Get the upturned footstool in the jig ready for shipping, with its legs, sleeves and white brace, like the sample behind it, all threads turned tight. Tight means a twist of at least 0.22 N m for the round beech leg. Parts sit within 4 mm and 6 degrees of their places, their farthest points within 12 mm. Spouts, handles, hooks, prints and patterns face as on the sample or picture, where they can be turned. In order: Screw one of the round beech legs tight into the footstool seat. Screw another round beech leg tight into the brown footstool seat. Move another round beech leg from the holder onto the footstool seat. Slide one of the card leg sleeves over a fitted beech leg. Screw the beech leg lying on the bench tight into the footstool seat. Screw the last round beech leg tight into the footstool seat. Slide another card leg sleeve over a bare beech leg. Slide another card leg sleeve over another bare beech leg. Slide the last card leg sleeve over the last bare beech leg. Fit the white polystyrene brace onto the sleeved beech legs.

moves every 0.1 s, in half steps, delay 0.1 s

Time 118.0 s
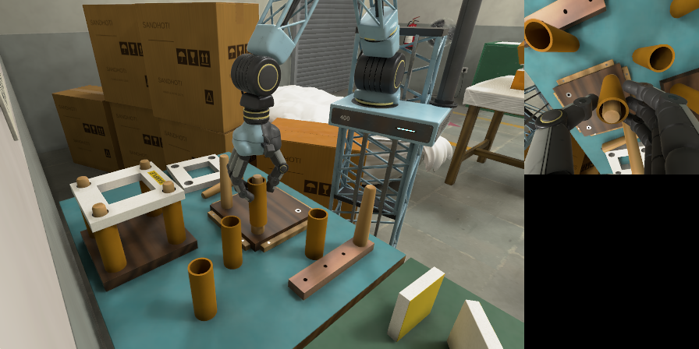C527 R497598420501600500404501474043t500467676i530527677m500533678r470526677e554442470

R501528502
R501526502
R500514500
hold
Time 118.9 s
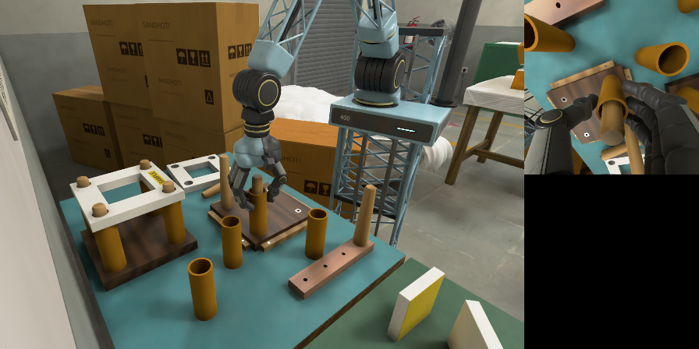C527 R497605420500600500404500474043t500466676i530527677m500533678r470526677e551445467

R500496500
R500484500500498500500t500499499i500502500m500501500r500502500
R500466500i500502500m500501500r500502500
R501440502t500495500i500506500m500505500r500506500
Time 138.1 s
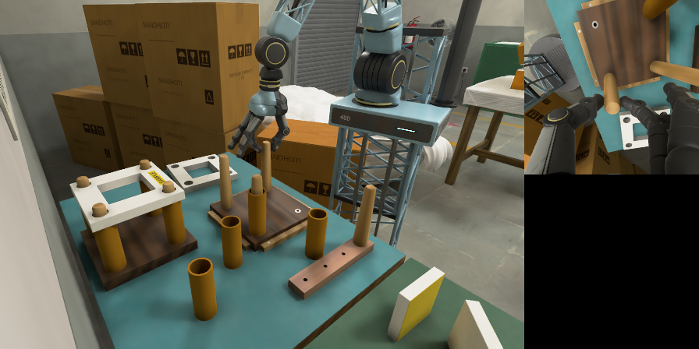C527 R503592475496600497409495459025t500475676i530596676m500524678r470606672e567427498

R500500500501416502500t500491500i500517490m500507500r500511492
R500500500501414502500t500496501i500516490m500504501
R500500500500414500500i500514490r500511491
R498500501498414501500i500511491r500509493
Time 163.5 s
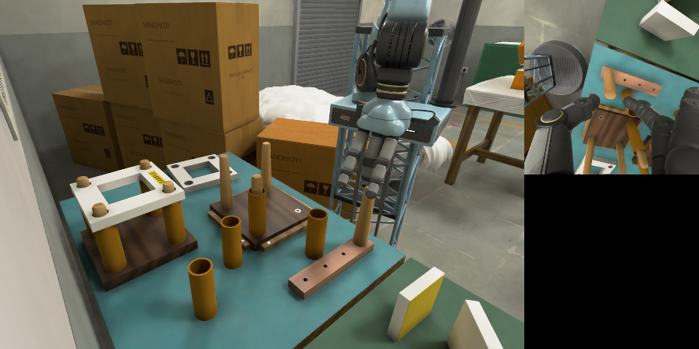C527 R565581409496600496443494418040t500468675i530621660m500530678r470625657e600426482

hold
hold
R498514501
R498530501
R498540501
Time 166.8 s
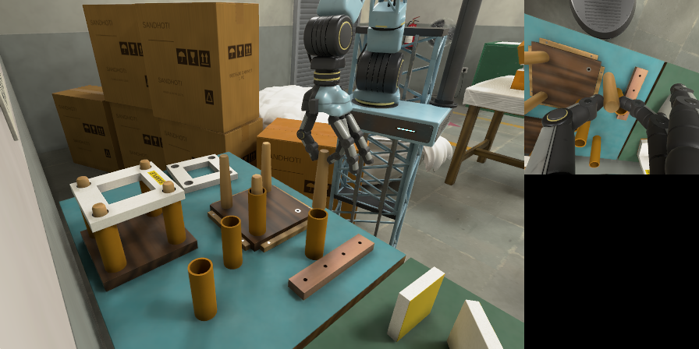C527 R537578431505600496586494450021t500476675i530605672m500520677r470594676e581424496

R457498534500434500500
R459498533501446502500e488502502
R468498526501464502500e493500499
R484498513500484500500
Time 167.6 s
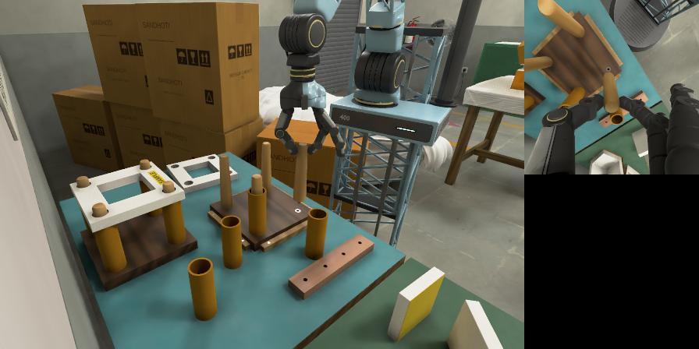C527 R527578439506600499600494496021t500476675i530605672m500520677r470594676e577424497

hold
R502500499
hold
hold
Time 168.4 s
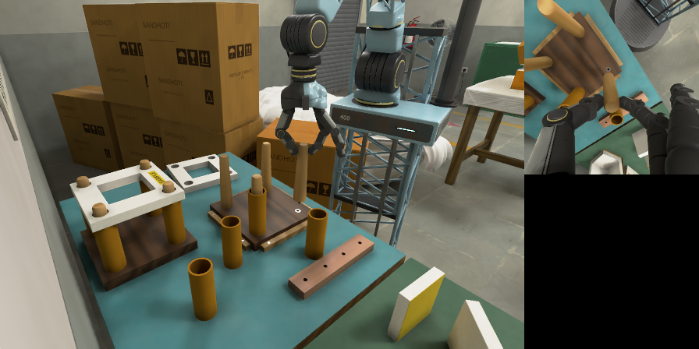C527 R527579440506600500600494497021t500476675i530605672m500520677r470594676e577424496

R499536519
R501530511
R499520503
R500516500
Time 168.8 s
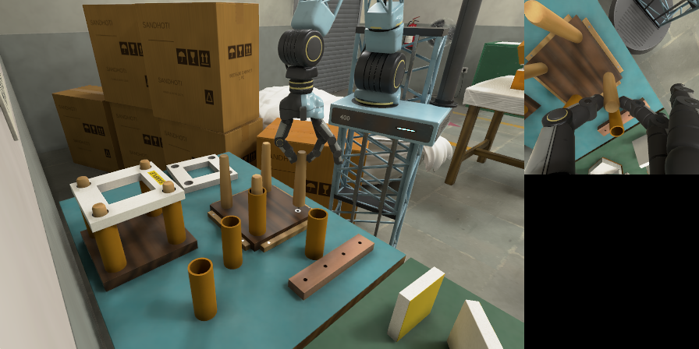C527 R527586444507600500600493497021t500476675i530605672m500520677r470594676e573426494

R500516500t500513495m500482494
R500516500
R500522500
Rm500480493
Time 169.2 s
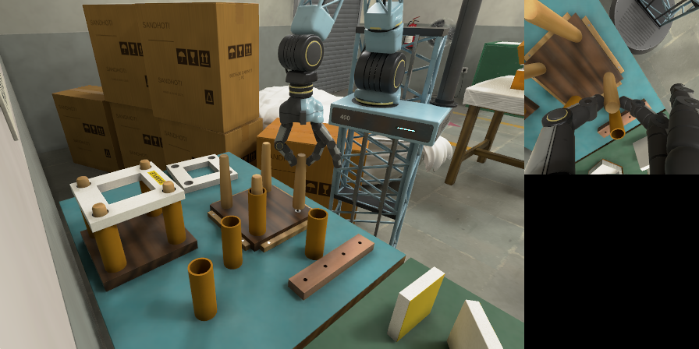C527 R527589444507600500600493497021t500477674i530605672m500521677r470594676e572427492

R501516502
hold
hold
R500504500
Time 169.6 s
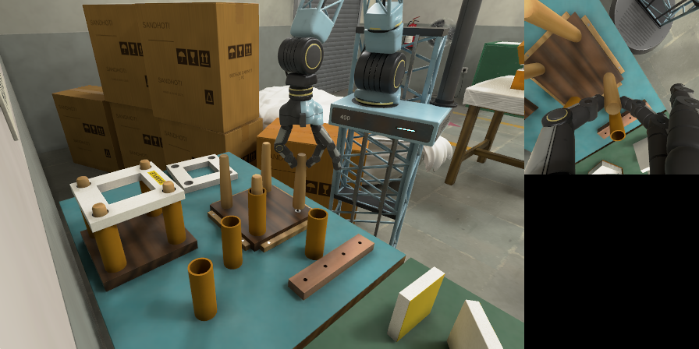C527 R527590444507600500600493497021t500478674i530605672m500521677r470594676e571427491

R500498500
R500494500
R499490498
R499490498
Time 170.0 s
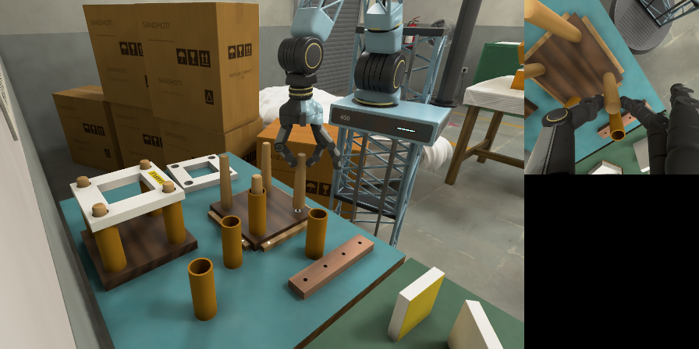C527 R527589444507600500600493497021t500477674i530605672m500521677r470594676e571427492

hold
hold
hold
hold
R501500497499500503500
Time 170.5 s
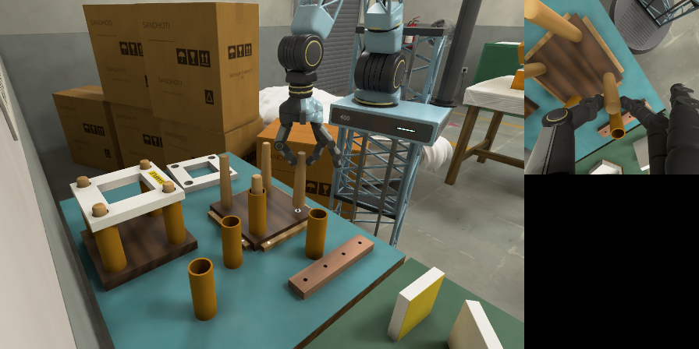C527 R527588444507600500600493497021t500477674i530605672m500521677r470594676e572427492

hold
R502502499
R500506500
R500510500
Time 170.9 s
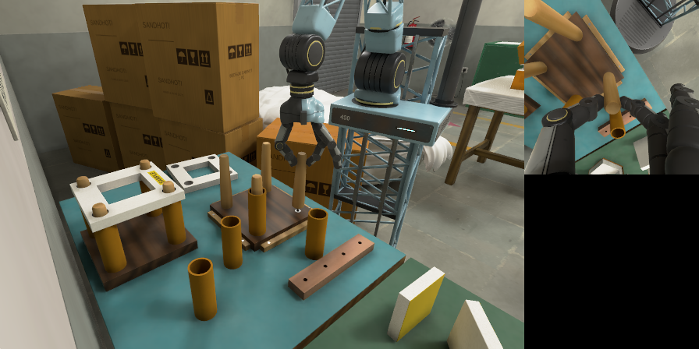C527 R527588443506600500600494497021t500477674i530605672m500521677r470594676e572426492

R500512500
R500512500
R498512501
R501510502
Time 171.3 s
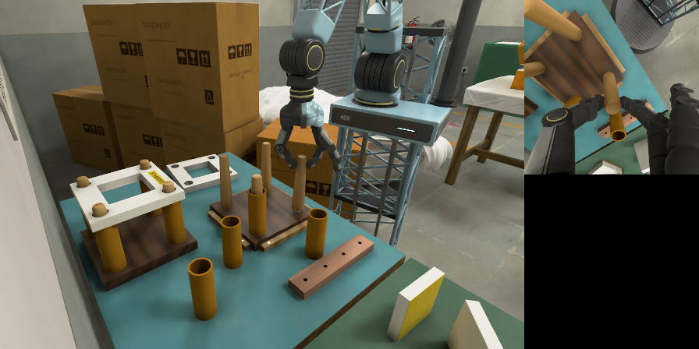C527 R527591443506600500600494497021t500477674i530605672m500521677r470594676e570428490

R501506502
hold
hold
R498500501500518500500t500510497m500482493
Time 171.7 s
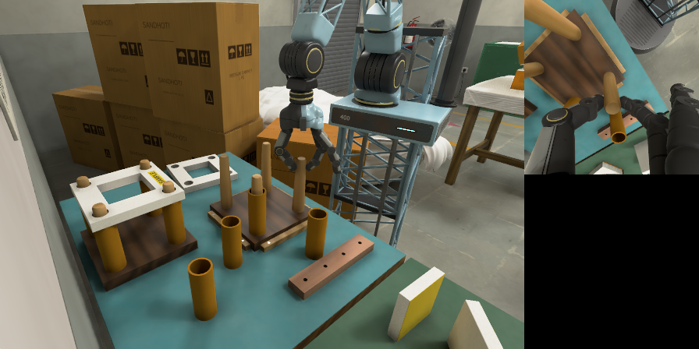C527 R527592443506600500600494497021t500477674i530605672m500521677r470594676e570428490

R498500501500542500500t500509497m500483494
R498500501500568500500t500508498m500485495
R499500503500586500500m500486495
R499500503500594500500t500507498e523498488
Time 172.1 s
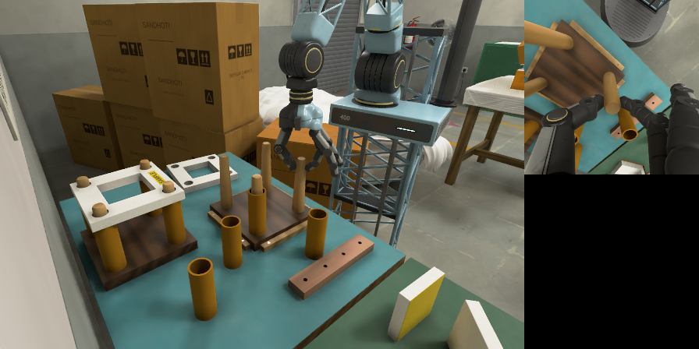C527 R527592443505600498595494468021t500477675i530605672m500521677r470594676e571428489

R499500503500594500500
R499500503500594500500m500487496
R502500504500592500500
R502502504500590500500
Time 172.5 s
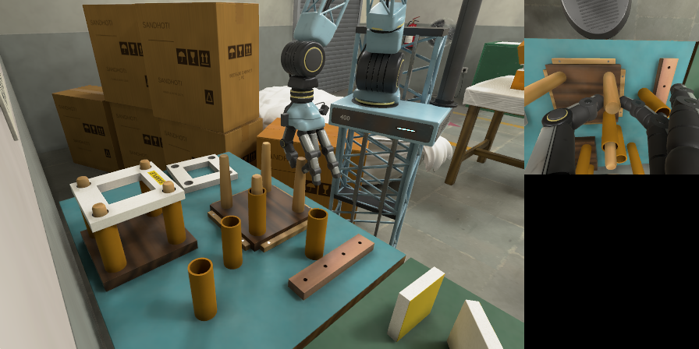C527 R526592444502600495543494410022t500476675i530605672m500521678r470594676e577427487

R503502501500588500500
R503500501500586500500e529502482
R503500501500586500500
R504502500500586500500
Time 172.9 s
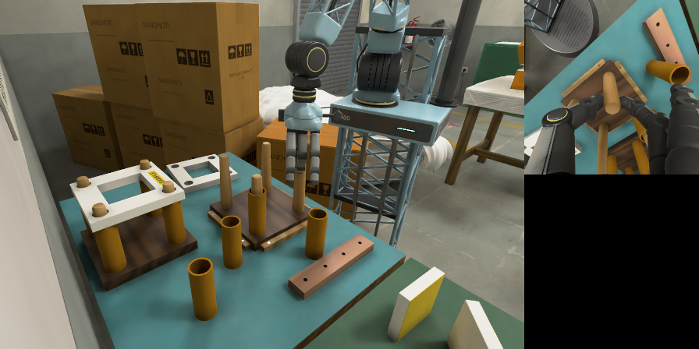C527 R526592444499600494486494401022t500476675i530605672m500521678r470594676e581427484

R504502500500586500500
R504500500500586500500
R506500499500588500500m500488496e537508467
R505502497500588500500
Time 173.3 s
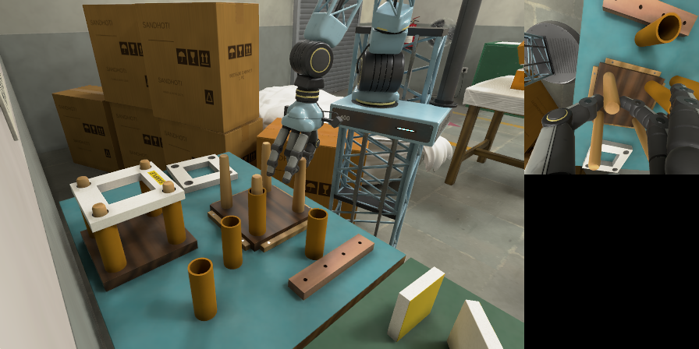C527 R527592445496600496429494430022t500476675i530605672m500521678r470594676e587428480

R505502497500590500500
R504500495500592500500e546518455
R504502495500594500500
R503502494500596500500
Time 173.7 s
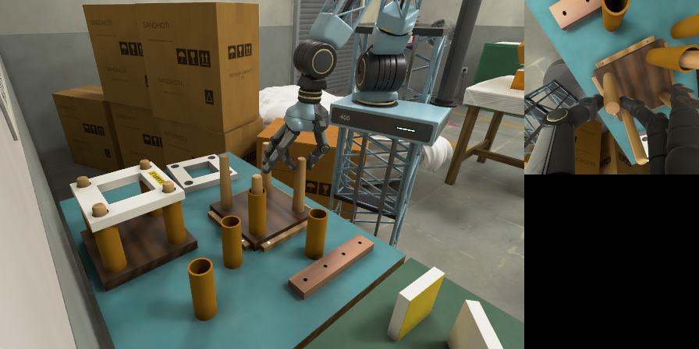C527 R527592445494600499401494491022t500476675i530605672m500521678r470594676e596431472

R502500495500598500500
R502502495500600500500e554540435
R501502493500600500500
R499500494500600500500
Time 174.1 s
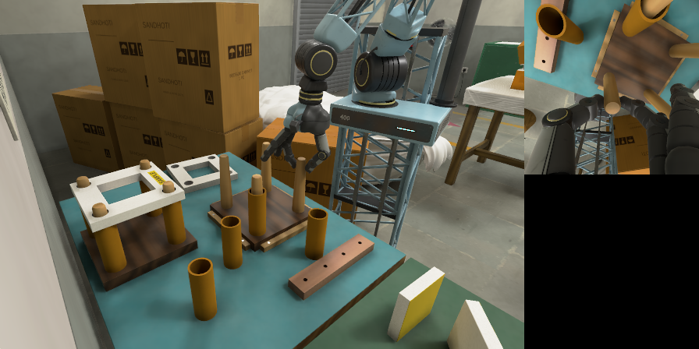C527 R528592445495600503420494560022t500476675i530605672m500521678r470594676e606437460

R497500495500602500500
R497502495500602500500
R497502495500600500500e536560436
R495500496500600500500
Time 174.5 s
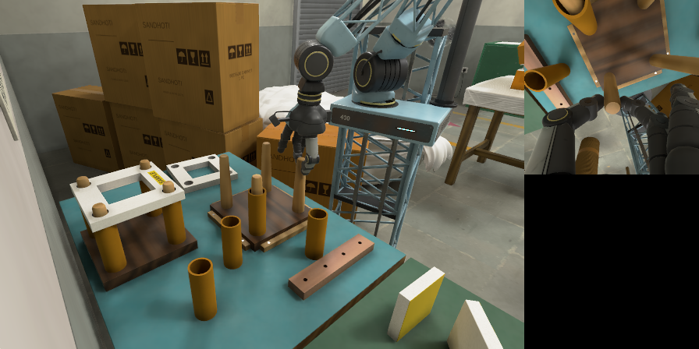C527 R528592444498600506485494599022t500477675i530605672m500522678r470594676e616447447

R495500496500598500500
R496502497499588498500
R495502498499570498500
R496502500500544500500t500503499m500493498e505528475
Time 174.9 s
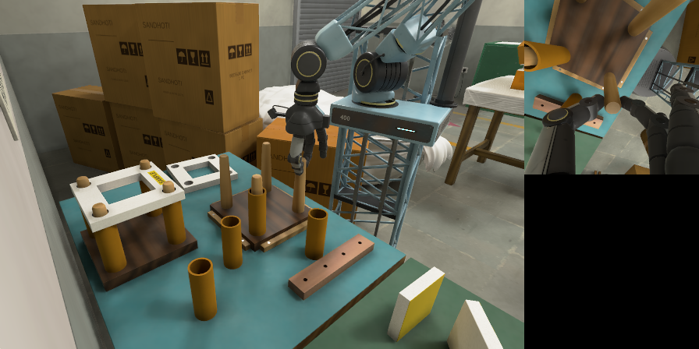C527 R528592443503600505553494584022t500477675i530605672m500522678r470594676e621459436

R496502502500514500500t500499500m500499500
R496500505500492500500m500501500
R497500504500480500500t500499500
R499498503500456500500t500499500m500501500
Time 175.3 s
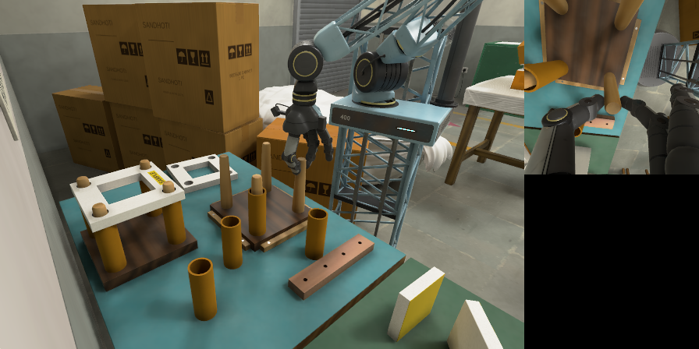C527 R527592443503600504567494574025t500476675i530605672m500524678r470594676e622461433

R501498502500426500500t500498500i500501499m500501500r500502499
R500496500500408500500t500495500i500502498m500505499r500504498
R500496500500400500500t500494500i500511493r500514493e479452550
R500496500500398500500t500495501i500514490m500504500r500522488
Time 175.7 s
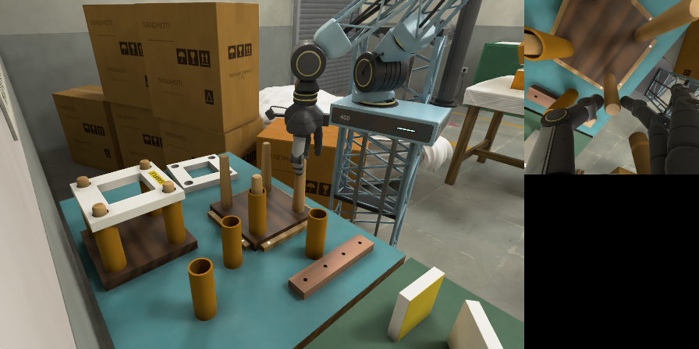C527 R527592444501600506524494597029t500473675i530605672m500526678r470596675e618453440

R501498502501398502500i500514490r500519488
R501496502501398502500i500510492r500514489
R501498502500398500500i500506495r500505495
R502498499500398500500i500503497r500510492
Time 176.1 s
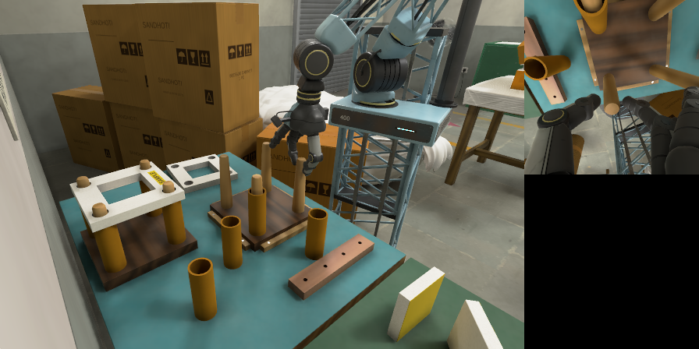C527 R527591444496600505441494581037t500469676i530622659m500529678r470617664e609439457

R498500501500400500500
R501500502500402500500i500501499e457470552
R501500502500404500500i500504496r500503497
R500498500500406500500
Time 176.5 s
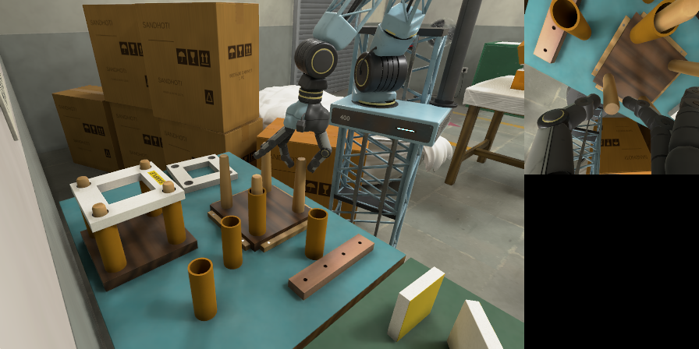C527 R527591444494600501402494518038t500469676i530621660m500529678r470624657e599432469

R498498501500408500500i500504496r500501499
R499500503500410500500i500504496r500503497
R500500500500412500500i500503497
R500500500500414500500
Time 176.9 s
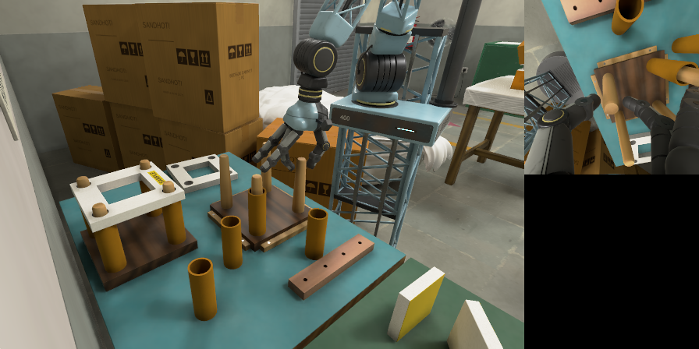C527 R527591444494600497409494458038t500469676i530622659m500529678r470622659e592429476

R499500503500414500500
R501500502500414500500e474494523
R500498500500416500500
R500500500500416500500
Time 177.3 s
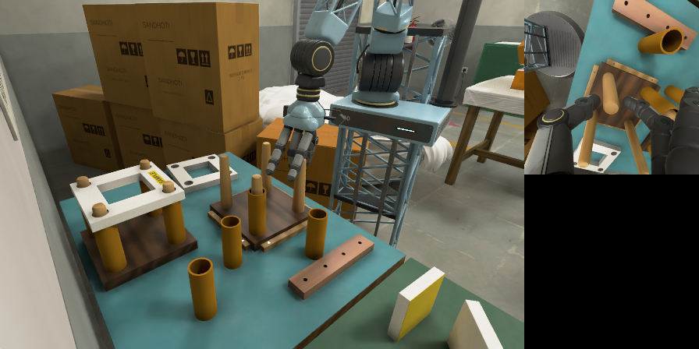C527 R527591444497600495454494411038t500469676i530621660m500529678r470622659e585427483

R498500501500414500500
R498500501500414500500i500503497
R500498500500414500500
R499500498502412499500
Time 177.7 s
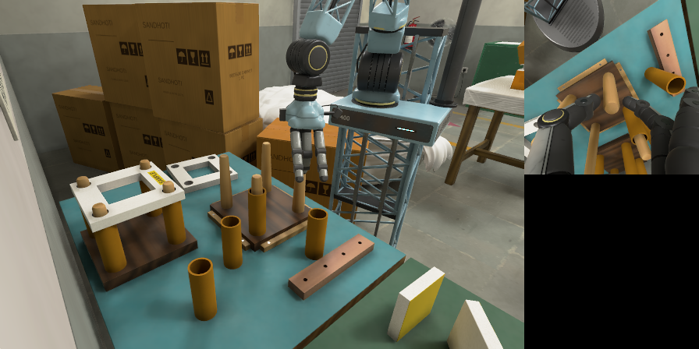C527 R527591444500600494517494402038t500469676i530621660m500529678r470622659e580427487

R497500499502410499500i500503497e481502503
R500500500500408500500
R500500500500410500500t500502500i500505496m500499500r500502498
R498500501500426500500t500505500m500495500
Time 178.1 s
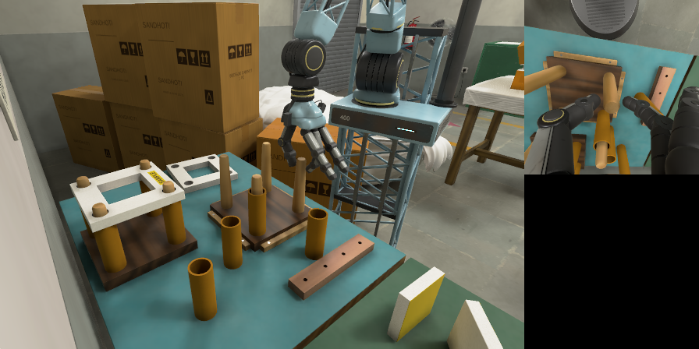C527 R527591444504600496575495434038t500469676i530619662m500529678r470622659e575427489

R499500498499446498500t500508500m500492500
R500500500500470500500t500505500m500490500r500503497
Rt500505500m500495500
R500500500500500500500t500501499m500498499
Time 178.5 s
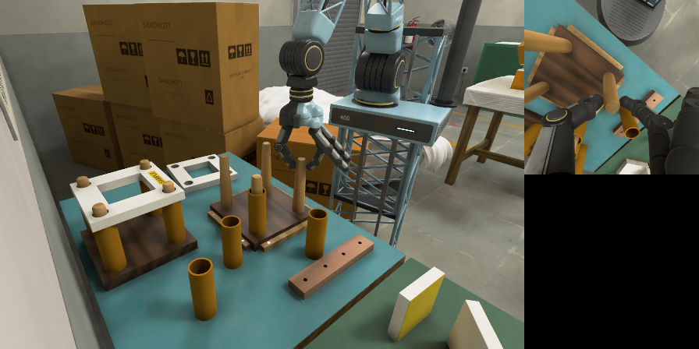C527 R527591444505600498596494471025t500474676i530623659m500523678r470621660e572427490

R500500500t500505498i500500499m500494497r500502498
R500500500500504500500t500508497i500496503m500488495r500498501
R500500500500518500500t500509497i500493506m500486495r500494505
R500498500500538500500i500493505r500493505
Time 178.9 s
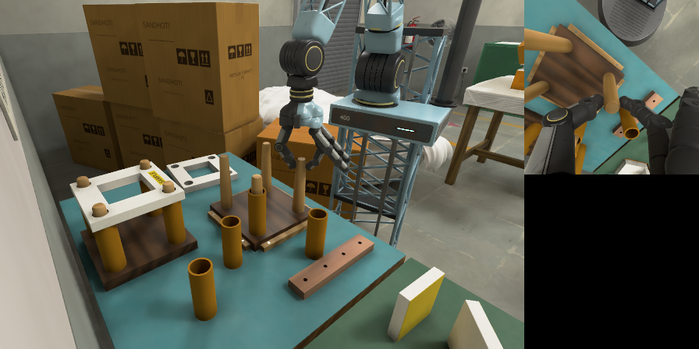C527 R527591444505600498595494471023t500475675i530619662m500522678r470619662e572427490

R501498502500562500500i500495504r500495504
R501498502500584500500i500495503r500496503
R500498500500592500500i500494504r500494504e524498490
R500500500500592500500r500497502
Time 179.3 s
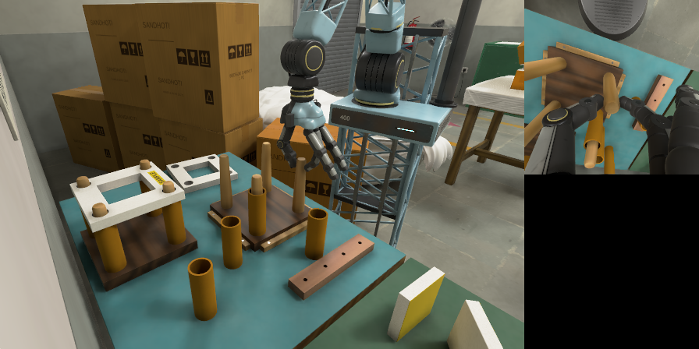C527 R527591444504600496574494433022t500476675i530611668m500521677r470611668e575427489

R503500501500590500500i500494503
R503498501498588501500r500498501
R502498499498588501500i500496502
R502500499500588500500i500494503r500498501e528502481
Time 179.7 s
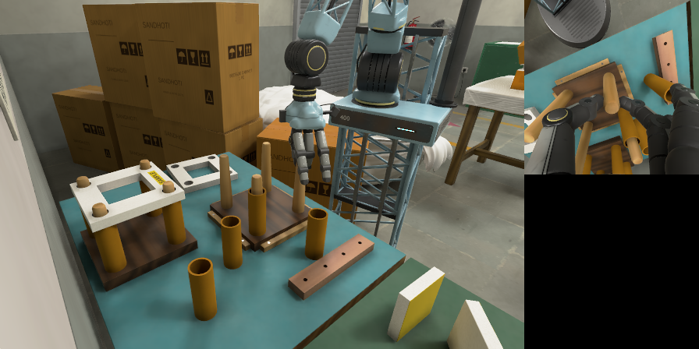C527 R527591444500600494515494401022t500476675i530603672m500521677r470607671e580427487

R502500499500586500500i500494503r500497502
R502498499500586500500
R502500499500586500500i500496501m500488496
R502500499500586500500e533508469
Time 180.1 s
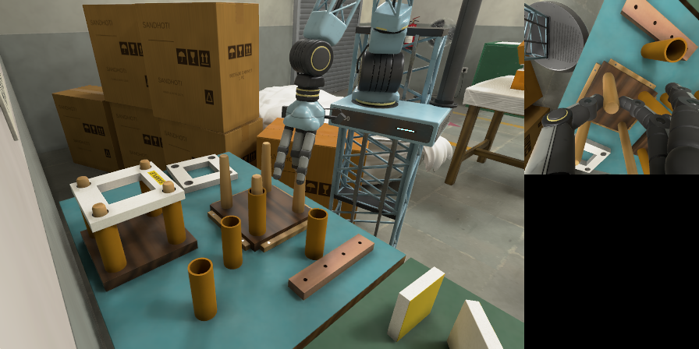C527 R527591444496600495444494417022t500475675i530597675m500521678r470604673e587428481

R501498497500588500500t500509497i500498501r500501499
R501500497500590500500
R501500497500590500500
R501500497500590500500r500498501e545518456
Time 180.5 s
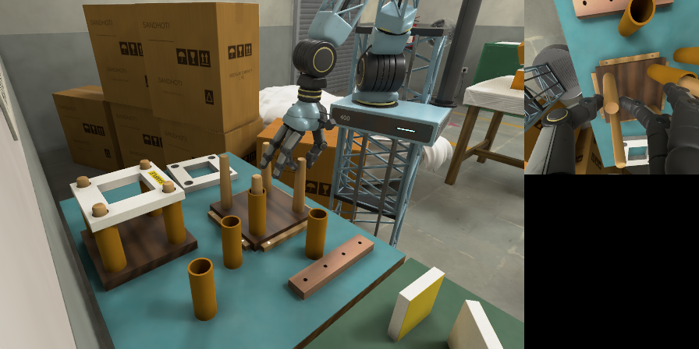C527 R527591444494600498408494462022t500475675i530595676m500521678r470603673e592429476

R501500497500592500500
R501500497500596500500r500496502
R498500496500600500500e551532439
R498500496500602500500
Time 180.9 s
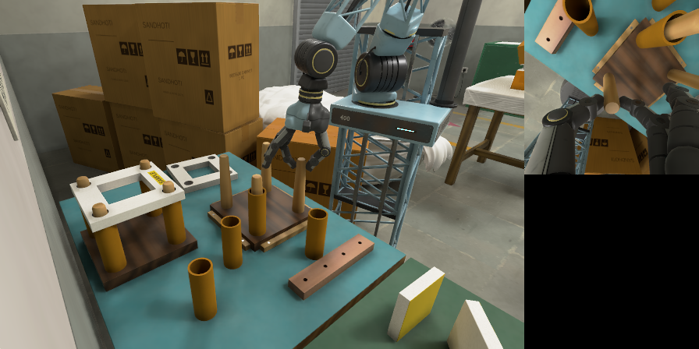C527 R527591444495600502408494540022t500476675i530594677m500521678r470601674e604436463

R500500496501602502500r500497501
R499500498500602500500
R499500498500602500500e542552433
R497500499500602500500m500487495r500497501
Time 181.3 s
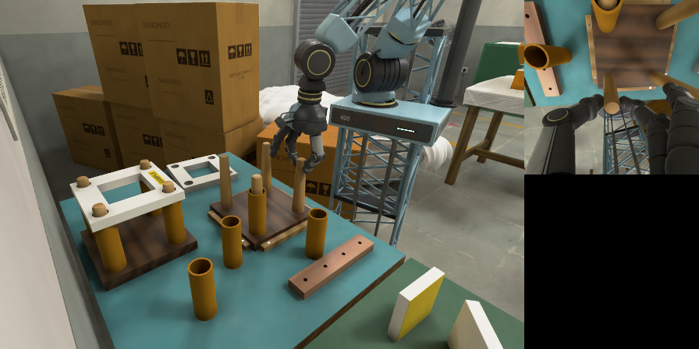C527 R527591444497600505453494588022t500476675i530594677m500522678r470598675e612442453

R497500499500602500500
R497500499500600500500e527556445
R497500499500590500500
R498500501500572500500
